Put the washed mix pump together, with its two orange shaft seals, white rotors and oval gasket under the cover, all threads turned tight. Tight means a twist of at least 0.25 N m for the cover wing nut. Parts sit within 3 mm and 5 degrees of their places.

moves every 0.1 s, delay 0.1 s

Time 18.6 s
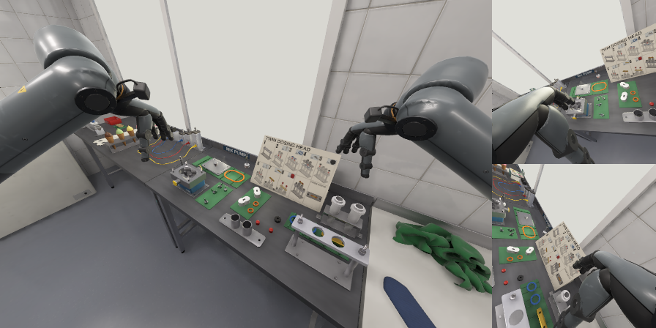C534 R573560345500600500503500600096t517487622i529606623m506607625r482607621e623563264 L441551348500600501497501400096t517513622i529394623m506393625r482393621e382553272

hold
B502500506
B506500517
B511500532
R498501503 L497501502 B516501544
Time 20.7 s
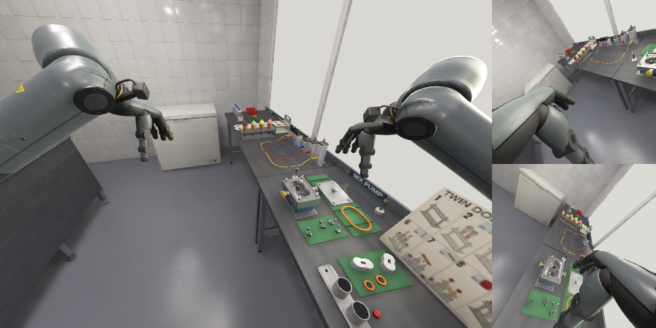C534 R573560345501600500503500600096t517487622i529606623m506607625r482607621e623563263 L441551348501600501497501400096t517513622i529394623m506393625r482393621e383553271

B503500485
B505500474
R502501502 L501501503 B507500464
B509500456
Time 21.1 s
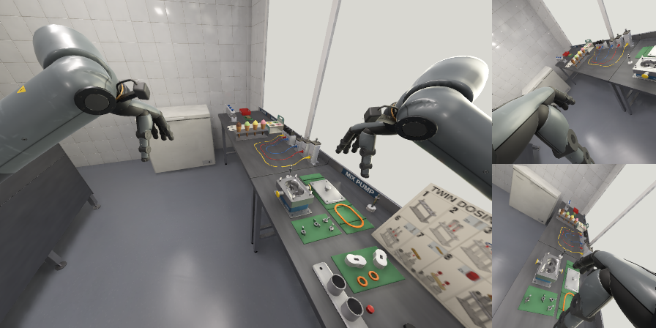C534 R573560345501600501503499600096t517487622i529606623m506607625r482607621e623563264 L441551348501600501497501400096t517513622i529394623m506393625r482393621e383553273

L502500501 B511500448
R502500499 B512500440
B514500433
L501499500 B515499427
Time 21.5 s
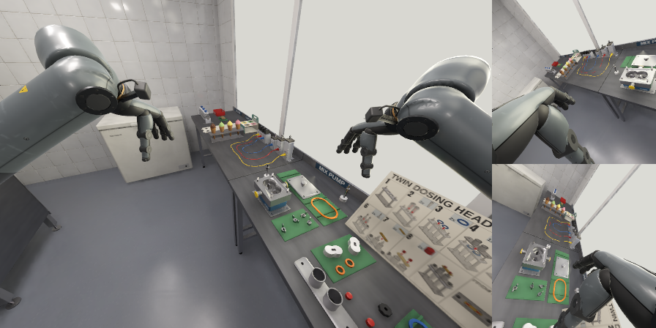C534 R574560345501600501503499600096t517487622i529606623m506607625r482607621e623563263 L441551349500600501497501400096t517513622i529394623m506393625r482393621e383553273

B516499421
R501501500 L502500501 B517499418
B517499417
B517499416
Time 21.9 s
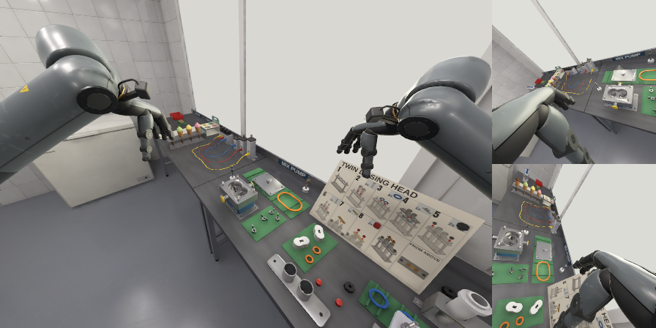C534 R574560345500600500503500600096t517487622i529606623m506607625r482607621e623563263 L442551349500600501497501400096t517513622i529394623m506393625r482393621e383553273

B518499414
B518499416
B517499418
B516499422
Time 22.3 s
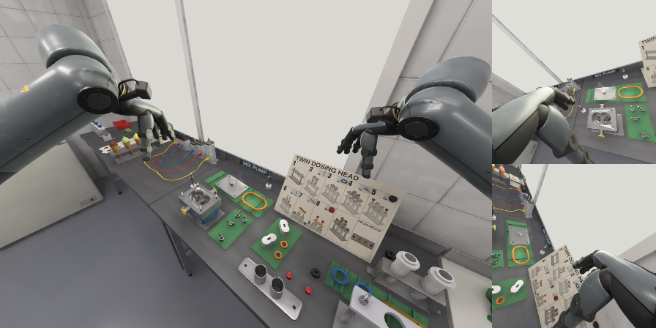C534 R574560345500600500503500600096t517487622i529606623m506607625r482607621e622563266 L442551349500600501497501400096t517513622i529394623m506393625r482393621e381553268

B514499428
B513499435
B512499442
L498500499 B511499450
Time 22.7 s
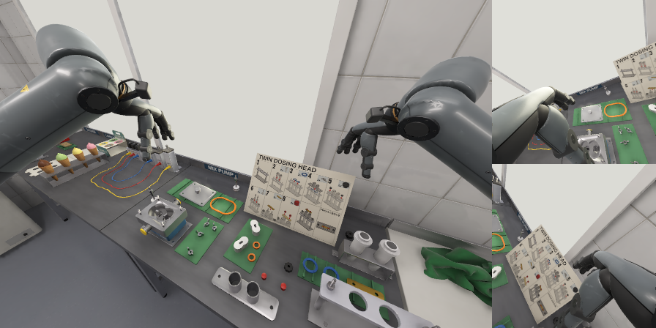C534 R574560345500600500503500600096t517487622i529606623m506607625r482607621e622563265 L442551349500600501497501400096t517513622i529394623m506393625r482393621e381553270

B509499459
R498499500 L499500499 B507499468
R498499500 B505500478
L498499498 B503500489
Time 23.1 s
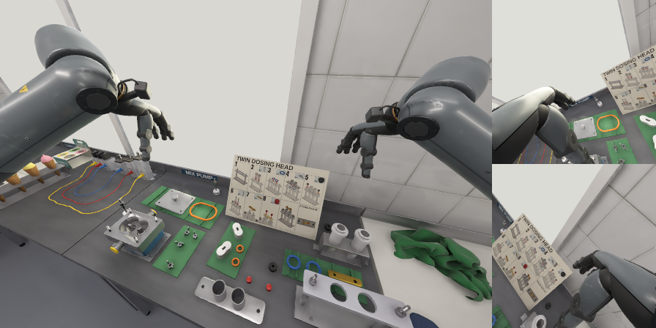C534 R573560345500600500502500600096t517487622i529606623m506607625r482607621e622563264 L441551348500600501497501400096t517513622i529394623m506393625r482393621e382553271

hold
R498499500 L498500499
hold
R500500500
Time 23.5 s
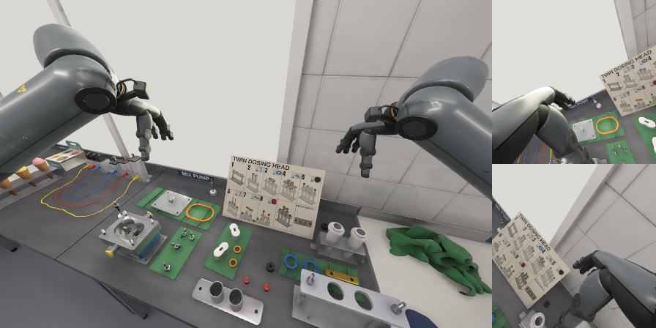C534 R573560345500600500502500600096t517487622i529606623m506607625r482607621e623563264 L441551348500600501497501400096t517513622i529394623m506393625r482393621e382553273

hold
hold
hold
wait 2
Lm500512501r501507501
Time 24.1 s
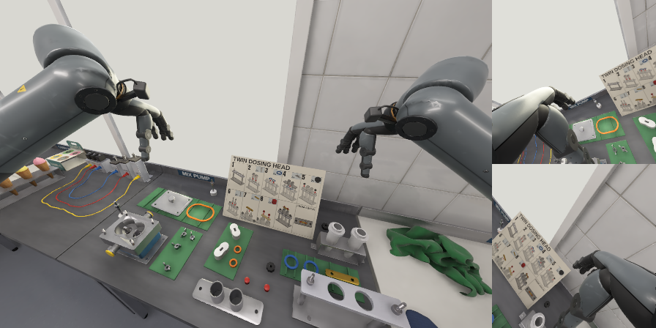C534 R573560345500600500503499600096t517487622i529606623m506607625r482607621e623563264 L441551348500600501497501400096t517513622i529394623m506393625r482393621e382553272

Lm500543489r503532498
Li500501500m500558465r505560475
Lm500543456r504555450
Lm500519467r502530454
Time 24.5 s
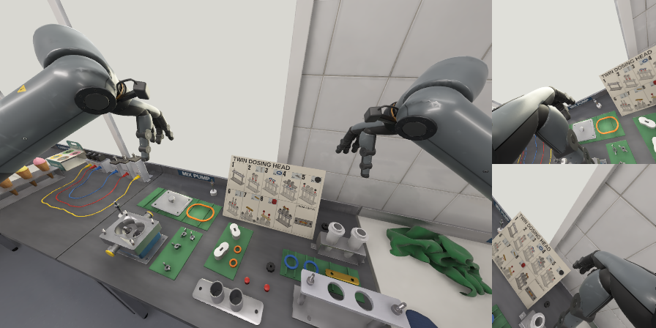C534 R573560345500600500503500600096t517487622i529606623m506607625r482607621e623563264 L441551348500600501497501400081t517513622i529395624m506437612r485430617e382553272

Lr500507475
Lm500502493
Lm500501495r500500495
L502505499t500495501i499510501
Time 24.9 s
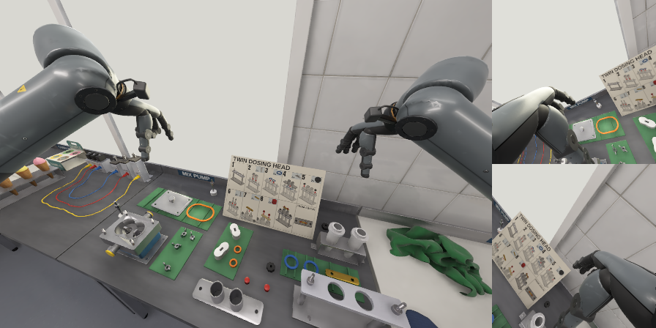C534 R573560345500600500503500600096t517487622i529606623m506607625r482607621e623563264 L441551348500600501497501400071t517513622i529395624m506456577r487460571e382553272

L505517498500501500500t500490502i499515501
L508531497500504500500t500489502i499515497
L512543497500508500500t500489499i499513489
L515551497500511500500t500489494i499513485
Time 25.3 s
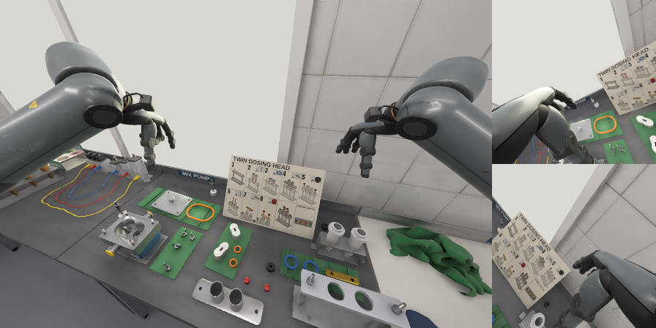C534 R573560345500600500503500600096t517487622i529606623m506607625r482607621e623563264 L443558348500600501494501400055t517504624i528410624m506457575r487460567e381555270

L516554496500513500500t500489490i499510489
L517553496500513500500t500488486i500504495
L518553495500514500500t500490492i500500499
L519553494500514499500t500492499i499508497m500500498r500499498
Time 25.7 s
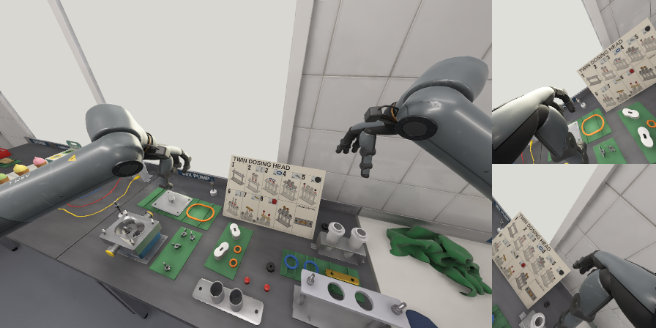C534 R573560345500600500503500600096t517487622i529606623m506607625r482607621e623563264 L450580346500600500476500403032t517489614i527424609m506457575r487460567e379564266

L520553493500514499500t500500497i500501500m500499500r500500499
L522552492500514500500t500500497m500500501
L522550491500514500500m500500501r500500501
L523550490500514500500t500498501i500504499r500499500
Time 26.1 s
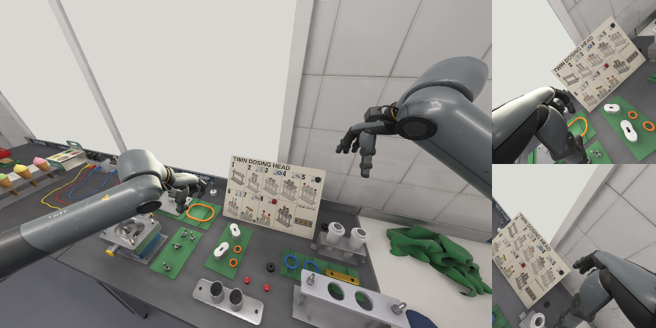C534 R573560345500600500503500600096t517487622i529606623m506607625r482607621e623563264 L459603344500600500456500410026t517483609i526426609m506456575r487460566e380575264

L524550489500514500500t500499499i500499500r500500501
L525548487500514500500i500499500
L526548486500514500500
L526548485500514500500
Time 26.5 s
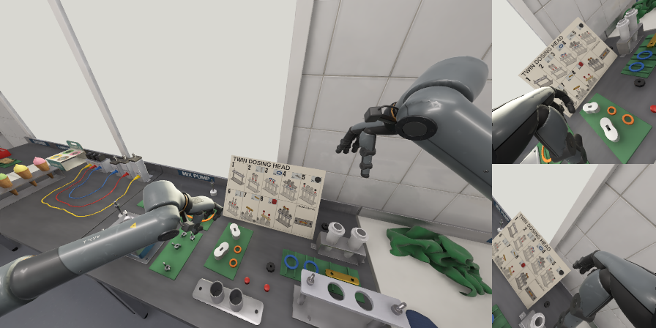C534 R573560345500600500503500600096t517487622i529606623m506607625r482607621e623563264 L469624339500600500438500421025t517482608i526426609m506456575r487460567e384585263

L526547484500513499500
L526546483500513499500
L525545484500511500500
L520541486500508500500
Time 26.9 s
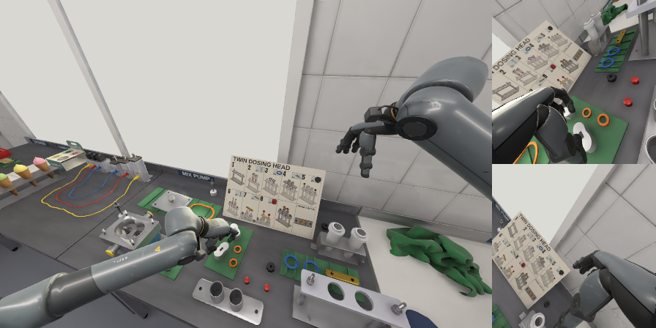C534 R573560345501600500503500600096t517487622i529606623m506607625r482607621e623563264 L481645333500600500424500436025t517482607i527425609m506456575r487460567e389596264

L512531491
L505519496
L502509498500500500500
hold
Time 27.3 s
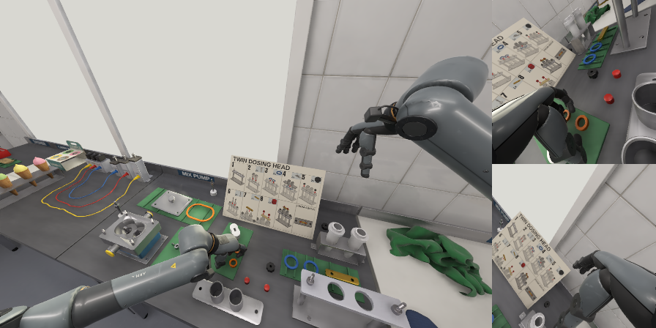C534 R573560345500600500503500600096t517487622i529606623m506607625r482607621e623563264 L487659329500600500419500441025t517482607i527425609m506456575r487460567e394603263

hold
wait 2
L503502500
L507505501
L506508501
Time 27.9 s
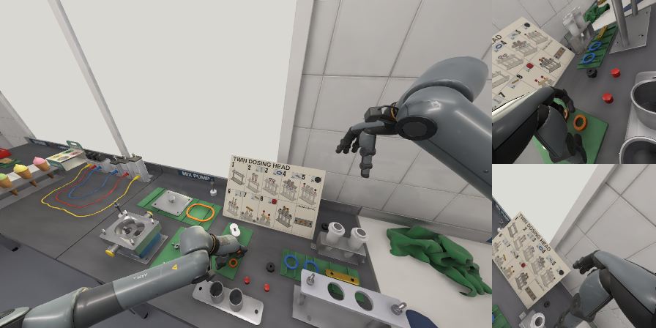C534 R573560345500600500503500600096t517487622i529606623m506607625r482607621e623563264 L487660328500600500419500441025t517482607i527425609m506456575r487460567e395604263

L502509500501501500500
L500506499
L499502500500500500500
hold
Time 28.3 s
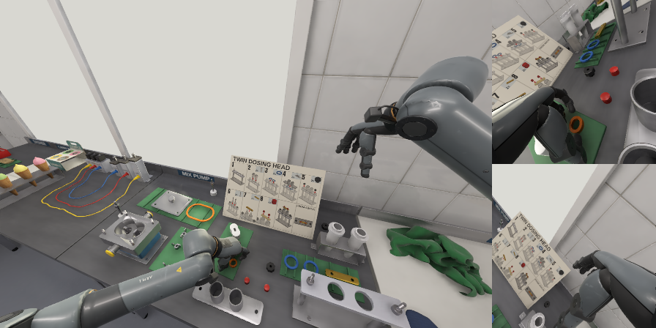C534 R573560345500600500503500600096t517487622i529606623m506607625r482607621e623563264 L489663329500600500419500442025t517482607i527425609m506456575r487460567e396605263

hold
Lt500498500i500503500
Lt500495500i500505500
hold
L500500499i500505500
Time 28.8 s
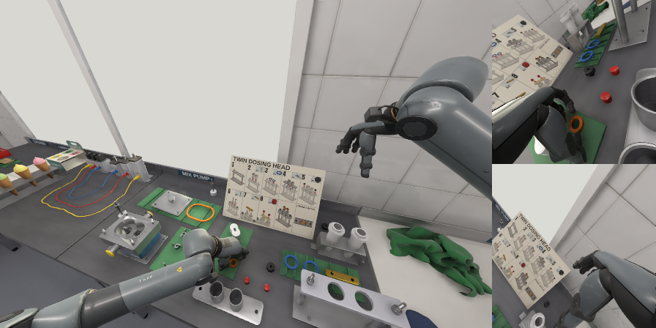C534 R573560345500600500503500600096t517487622i529606623m506607625r482607621e623563264 L489663329500600500419500442022t518480607i526428609m506456575r487460567e396605263

Lt500498500i500505500
Li500505500
Lt500498500i500505500
Lt500497500i500505500
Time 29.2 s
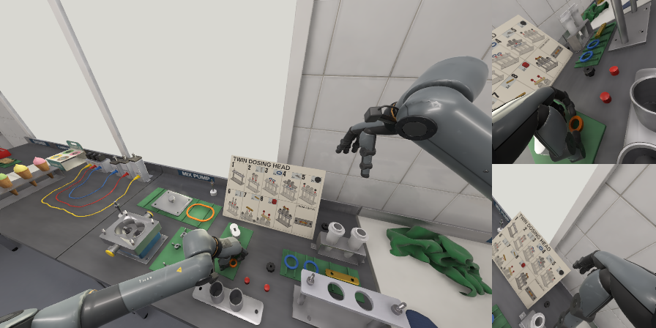C534 R573560345500600500503500600096t517487622i529606623m506607625r482607621e623563264 L489663329500600500419500442015t518477607i526434609m506456575r487460567e396605263

Lt499500500i500501500
Lt500498499i500502498m500500498r500500498
L499499500t501497499i500503498m500500497r500500497
L498491501t501496499i500504499m500500497r500500497
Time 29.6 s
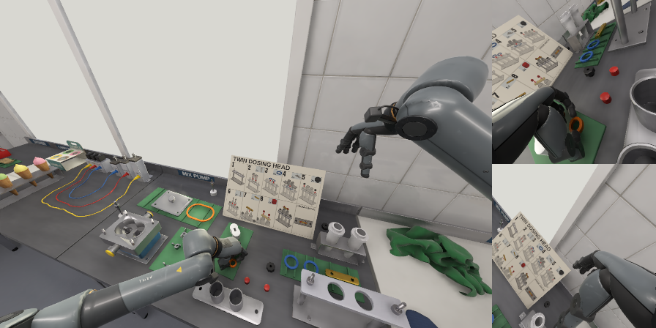C534 R573560345500600501503499600096t517487622i529606623m506607625r482607621e623563264 L489663329500600500419500442013t517476607i526436609m506456574r487460567e396605263

L495482502m500500497r500500497
L483477504500501500500m500500497r500500497
L469477506500503500500m500500497r500500497
L458479508500505500500m500500497r500500497
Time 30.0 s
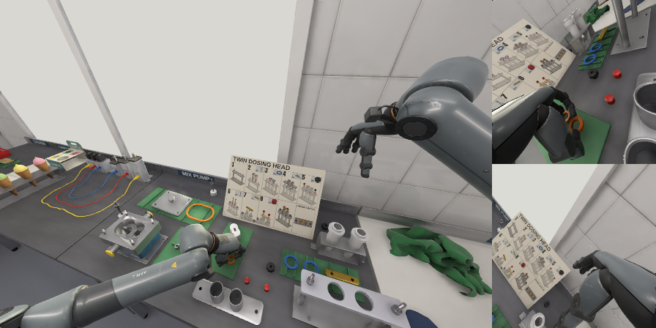C534 R573560345500600500503500600096t517487622i529606623m506607625r482607621e623563264 L485657329500600500418500442012t518474608i526435610m506456570r487460563e392601263

L452482509500506500500
L449484510499507500500m500500497r500499498
L449485510499507500500
L448486510499507500500
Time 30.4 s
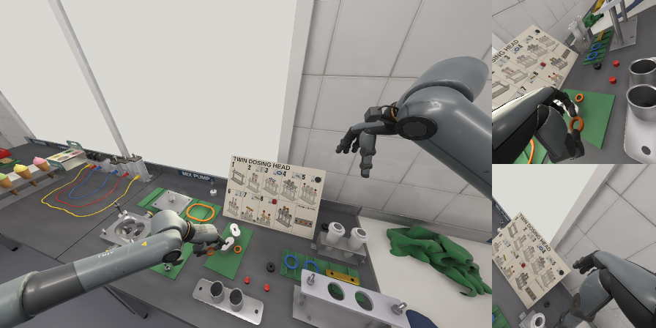C534 R573560345500600501503499600096t517487622i529606623m506607625r482607621e623563264 L463648334500600500413500451012t518474608i526435610m506456566r487459559e380579259

L448487510499506500500m500499499r500499499
L448487510500506500500
L448487509500507500500
L448487509499507500500
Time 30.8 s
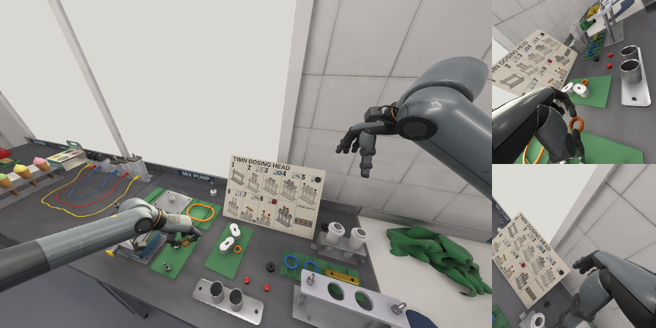C534 R573560345500600500503499600096t517487622i529606623m506607625r482607621e623563264 L440642338500600501409500459013t518474608i526435610m506455565r487458558e376567255

L449487510499507500500
L449488510499507500500e500493502
L448489510499507500500
L447490510500507500500
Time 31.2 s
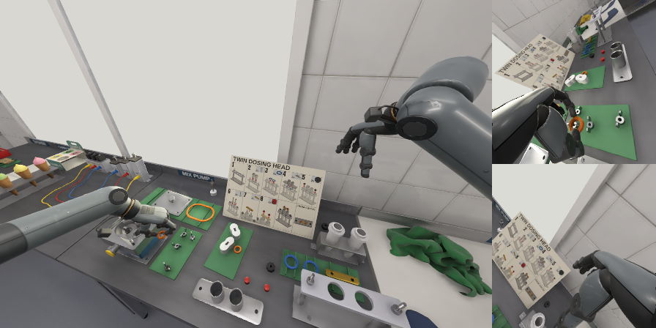C534 R573560345500600501503499600096t517487622i529606623m506607625r482607621e623563264 L418637342500600500405500469013t518474608i526435610m506455565r487458558e376564255

L449493509500507500500
L455497508500505500500
L463502507499503500500
L476508504499502501500
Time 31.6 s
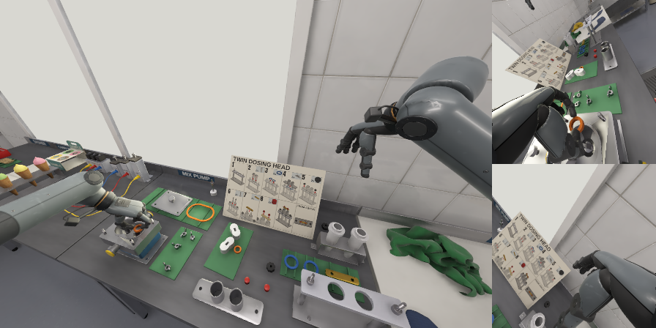C534 R573560345500600501503499600096t517487622i529606623m506607625r482607621e623563264 L399634346501600501403501477013t517474608i526435610m506455565r487458558e377566257

L488512502
L496509501
hold
hold
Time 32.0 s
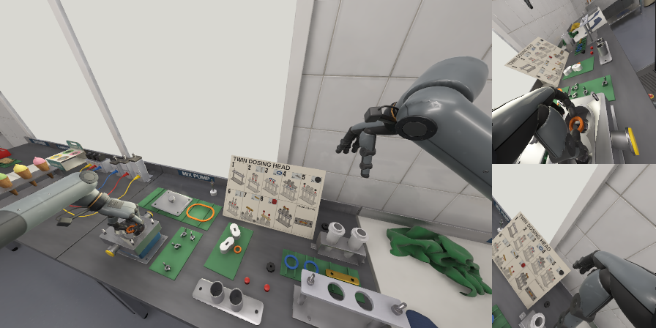C534 R573560345500600500503500600096t517487622i529606623m506607625r482607621e623563264 L392638347501600500402501478013t517474608i526435610m506455565r487458558e378570260

hold
L503501500498500499500
L506502501496500498500
L506503501496500498500
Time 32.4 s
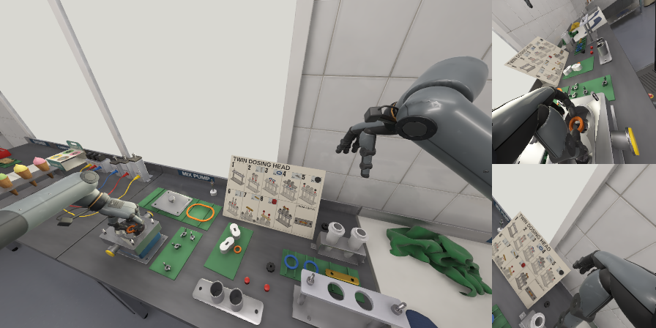C534 R573560345500600501503499600096t517487622i529606623m506607625r482607621e623563264 L393638347501600499402501478013t517474608i526435610m506455565r487458558e378571261

L505503501497500499500
L503505500498500499500
L501505500
L500504500
